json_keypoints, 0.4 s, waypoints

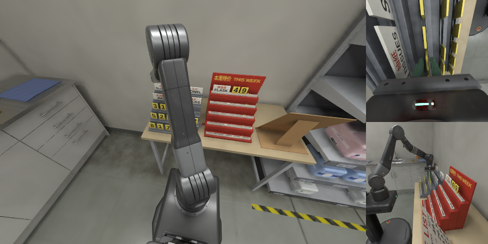R 554 217 158, 0 0 -100, -100 -1 0, 18. Base. Camera -89 16 702, 67 12 -73, 18 -98 0
{"arm": {"points": [554.7, 217.2, 278.2, 573.1, 217.1, 158.1, 535.4, 216.8, 158.3]}, "base": [0.0, 0.0, 0.000]}

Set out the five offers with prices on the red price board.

{"arm": {"points": [554.5, 217.1, 278.3, 564.1, 217.0, 158.3, 544.1, 216.9, 158.3]}, "base": [0.1, -0.1, 0.001]}
